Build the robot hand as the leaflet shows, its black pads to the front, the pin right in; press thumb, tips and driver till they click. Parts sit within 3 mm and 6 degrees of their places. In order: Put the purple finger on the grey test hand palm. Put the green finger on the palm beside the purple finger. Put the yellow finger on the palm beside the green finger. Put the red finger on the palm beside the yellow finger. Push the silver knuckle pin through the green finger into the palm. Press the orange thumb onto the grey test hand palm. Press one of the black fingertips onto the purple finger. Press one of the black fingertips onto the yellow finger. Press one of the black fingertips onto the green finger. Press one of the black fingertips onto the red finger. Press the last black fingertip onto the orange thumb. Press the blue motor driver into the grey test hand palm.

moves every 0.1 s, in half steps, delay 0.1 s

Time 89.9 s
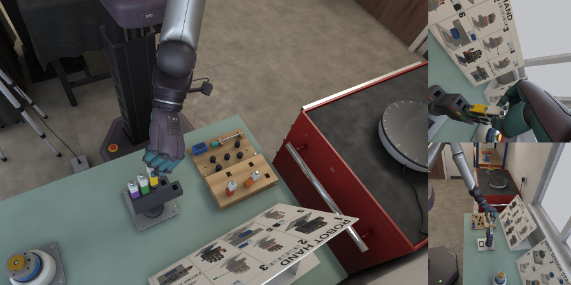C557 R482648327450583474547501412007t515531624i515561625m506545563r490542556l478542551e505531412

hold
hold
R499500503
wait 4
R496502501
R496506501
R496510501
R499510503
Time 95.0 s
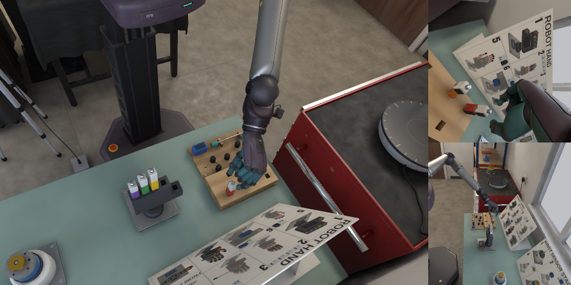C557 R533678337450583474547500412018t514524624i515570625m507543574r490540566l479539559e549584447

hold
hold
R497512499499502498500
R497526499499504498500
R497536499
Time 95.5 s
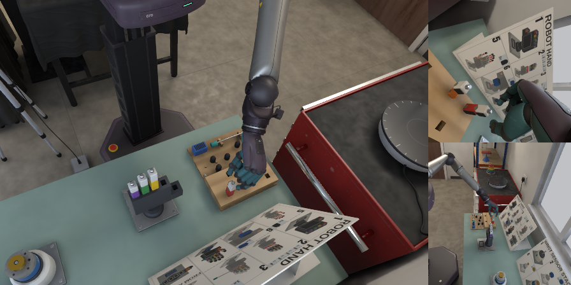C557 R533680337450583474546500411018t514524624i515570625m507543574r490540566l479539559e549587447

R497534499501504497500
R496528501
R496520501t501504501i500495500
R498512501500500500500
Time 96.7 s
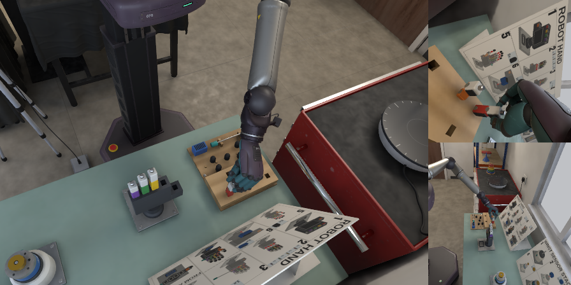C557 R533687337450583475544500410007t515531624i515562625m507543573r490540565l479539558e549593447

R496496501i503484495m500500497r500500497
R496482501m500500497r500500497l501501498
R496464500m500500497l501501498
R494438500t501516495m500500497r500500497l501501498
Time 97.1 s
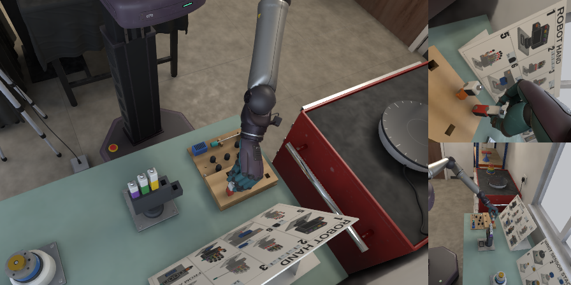C557 R533684337451583475544500410006t516531624i516562625m507543569r490540561l479540555e549590447

R487418499m500500497r500500497l500500498e496438512
R470402498e488412496
R450394493m500500497r500501497l500500498
R426398489500498500500
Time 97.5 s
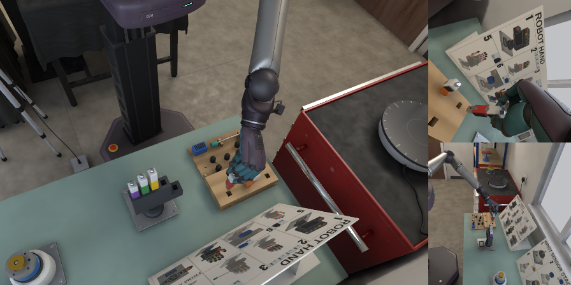C557 R530670337451583475545500411006t515531624i516562626m507543566r490540559l479540553e548581447

R405412486
R390428485m500501498r499501499l500501499
R383442483
R379454485500498500500
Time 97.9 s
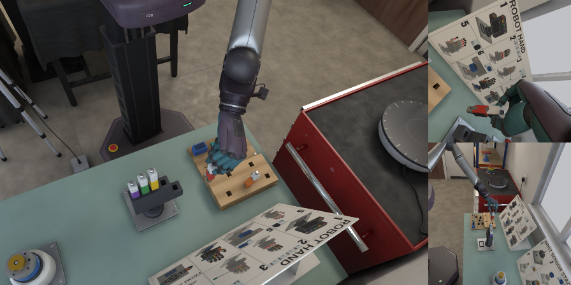C557 R511654334451583475545500411007t515531624i516562626m507544563r490542557l478541551e530545429

R381462484m500501499r500501499
R393474486500498500500
R410486488
R440500492
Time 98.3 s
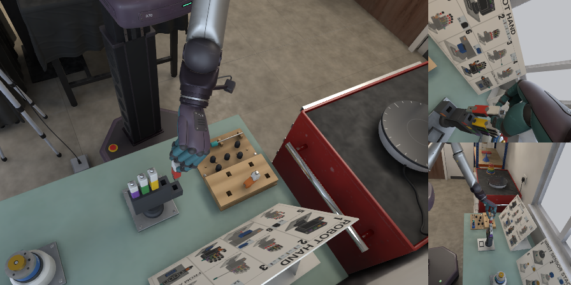C557 R492649331451583474546500411007t515531624i516562626m507545563r490542556l478541551e508531416

R465510498
R485510501
R494506502
hold
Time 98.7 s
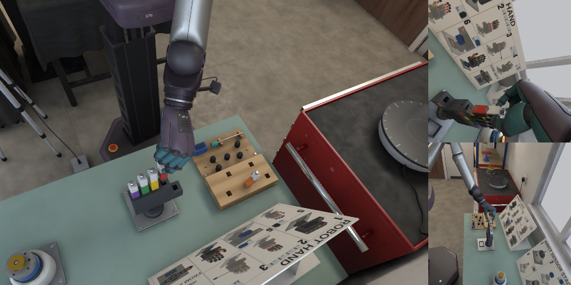C557 R487651330451583474546500411007t515531624i516562626m507545563r490542556l478541551e504530412

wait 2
R499500498
R500500494
R500502494
R499502496
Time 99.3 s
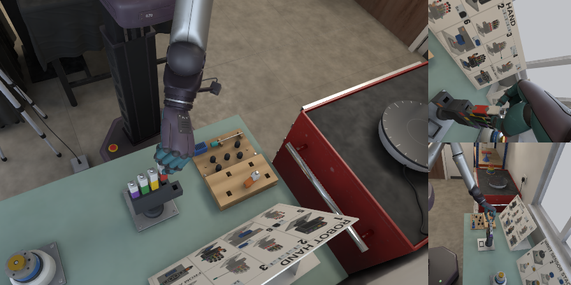C557 R488651330451583474546500411007t515531624i516562626m507545563r490542556l478541551e505531412

R498506501
R498506501t503516495
R498508501
R498510501
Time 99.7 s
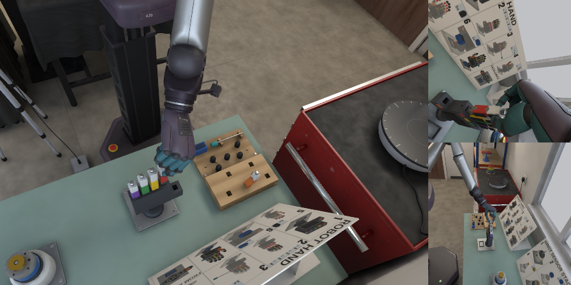C557 R488652329451583474546500411007t516531624i516562626m507545563r490542556l478541551e505532411

R499510503498500501500
R497512503497500499500
R498512505496500500500
R495512504495500498500
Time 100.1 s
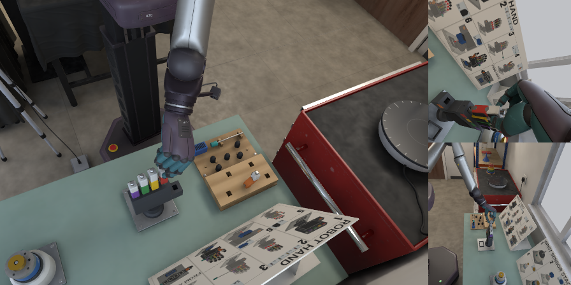C557 R488654329451583474546499411007t516531624i516562626m507545563r490542556l478541551e505533409

R497512503
R497512503497500497500
R500512504497500497500
R498508505
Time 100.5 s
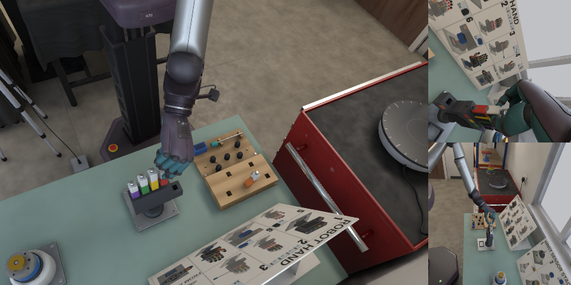C557 R487657330452583472546497411007t516531624i516562626m507545563r490542556l478541551e504534407

hold
hold
R498500501
hold
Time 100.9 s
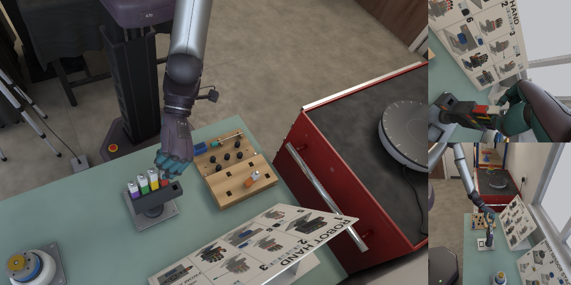C557 R487657330452583471546496411007t516532624i516562626m507545563r490542556l478541551e504535406

Rt501509497i501491497
R498498501t500501500i500499500
Rt500498500i500502500
Rt500496500i500504500
R502492506t500494500i500506500m500500502r500499502l500499502
R514480516500498496500t500494500m500498506r500499504
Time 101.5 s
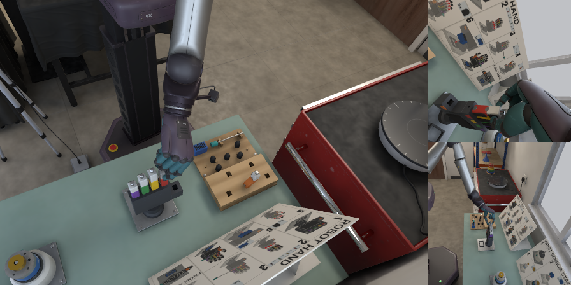C557 R487657330452583471546496411012t516528624i516565626m507545563r490542556l478541551e504534407

R529474532502498489500t499498500i499502500m500498507r500499503l501498505
R544480550505498479500m500498508r500499506l500499504
R550500565508496469500m499500506
R548522572511496462500t500501500i500499500m499501503r500499504l500500502
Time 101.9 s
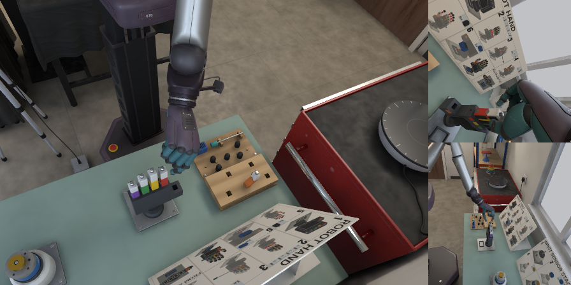C557 R494654336460587472547494412016t515525624i515569626m507543571r490541562l478540556e500528411

R544540573512494457500m500501502r500500502l501500502
R542552574512494457500r500500502
R540562573512494457500r500500502l500500502
R539566571513496455500
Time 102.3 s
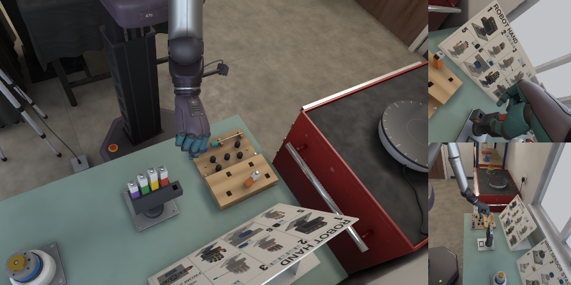C557 R503662350483596477548488413015t515526624i515568626m507544573r490540565l479539558e488530401

R536570570513496455500l500500501
R534570569513496455500
R532574569513494455500
R531576567513494455500
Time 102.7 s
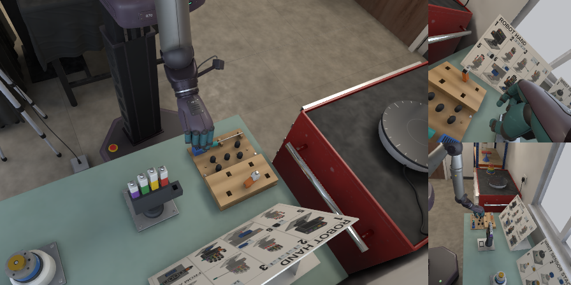C557 R511674362510598485546482413015t515526624i515568626m507544574r490540566l478539559e480544385

R531576565511494455500
R530576564511496460500
R525568557509496467500
R522556547505498479500
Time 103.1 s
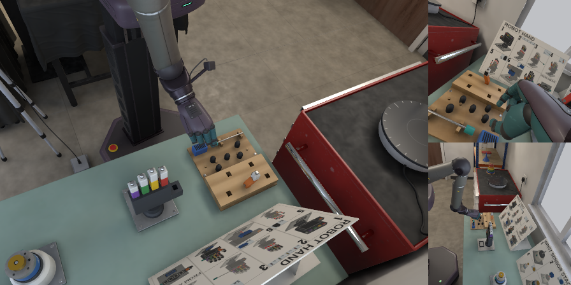C557 R517688374535593493543477413015t515526624i515568626m507544574r490540566l478539559e473567372

R516540532502500489500
R509522518500500496500
hold
hold
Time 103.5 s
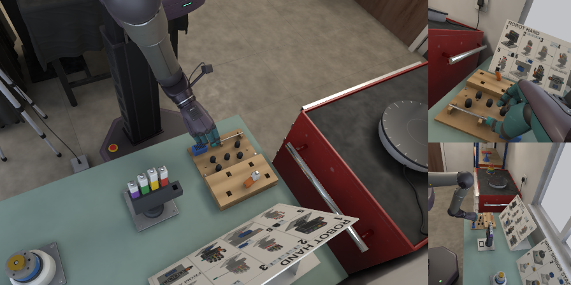C557 R521694379542591495542475413015t515526624i515568626m507544574r490540566l478539559e473576370

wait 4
R501498502
hold
hold
hold
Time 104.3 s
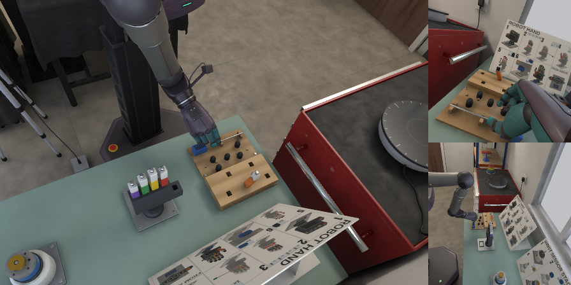C557 R521694379542591495542475413015t515526624i515568626m507544574r490540566l478539559e473576370

R499514503
R499528503
R498536501
R498534501e495536493
R498526501500500500500
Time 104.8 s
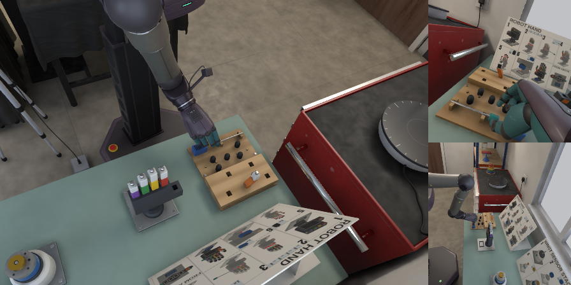C557 R521699379542591495542475413015t515526624i515568626m507544574r490540566l478539559e474582369

R499520503t500505500i500494500
R498512501
Rt500505500i500493500
R498502501t500505500i500493500
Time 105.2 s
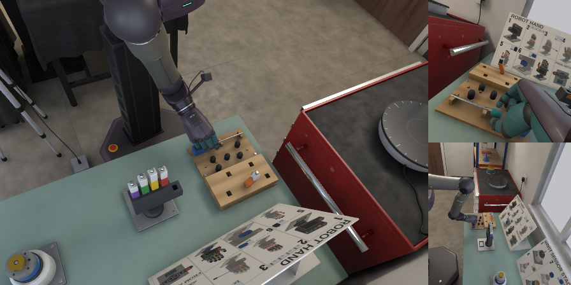C557 R521703379542591495542476413009t515530625i515563626m507544574r490540566l478539559e473585369

Rt500505500i501493500
Rt500505500
Rt500505498i501493497
Rt501511496i502487495m500500497r500500497l501500498
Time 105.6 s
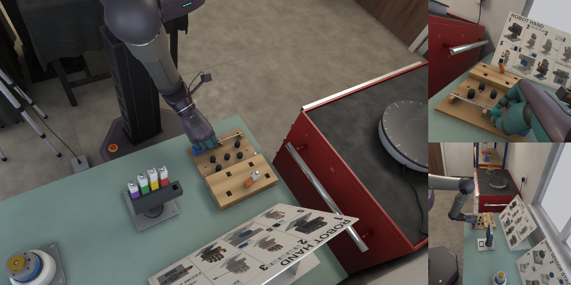C557 R521703379542591495542476413004t515532625i516559627m507544574r490540566l478539559e473585369

Rt502516494i503483493
Rm500500497r500500497l501500497
R499496503m500500497r500500497
R499478503t501516495m500500497r500500497l501500498
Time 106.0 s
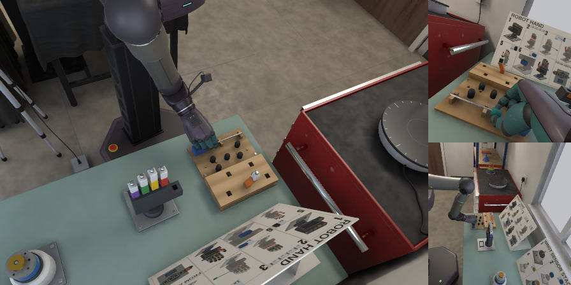C557 R521703379542591495542476413003t516533624i517558626m507544571r490540563l479540557e473585369

R494456502m500500497r500500497l500500498
R478428498
R459412494t502516495m500500497r500500497l500500498
R432412484497500499500
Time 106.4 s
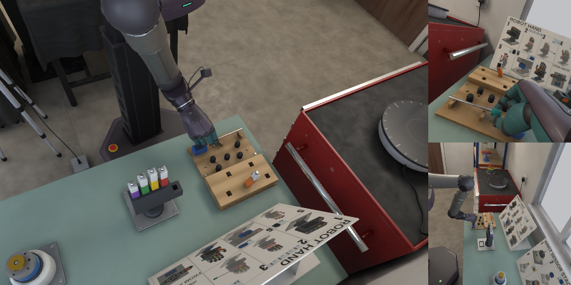C557 R519694379542591495542475413003t515533624i517558626m507544567r490540560l479540554e470573370

R413420479m500500497r500501497l500501498
R399436469497500497500
R392450461497500497500m500501498l500501498
R389462454497500497500
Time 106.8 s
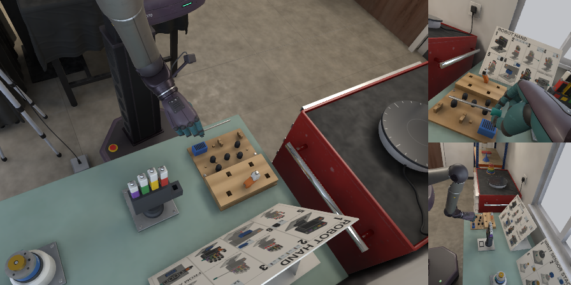C557 R503681374543590493542474413003t515533624i517558626m507544564r490541557l478540552e457558375

R389470447497500497500t503516495r499501499l500501499
R389478443497500497500
R392482438497498497500
R392486433497500497500m500500499r500502499
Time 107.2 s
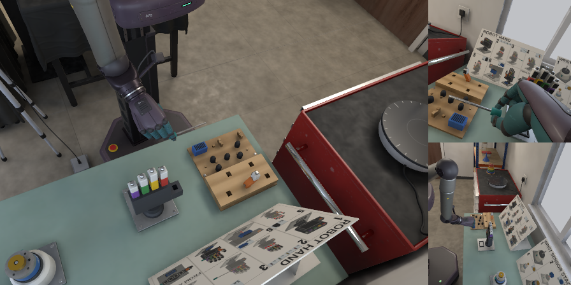C557 R486676366544589491541471414004t515533624i517558626m507545563r490541556l478541551e447553379

R396488427497500497500
R399492424497500497500
R404494420495500498500
R407496417
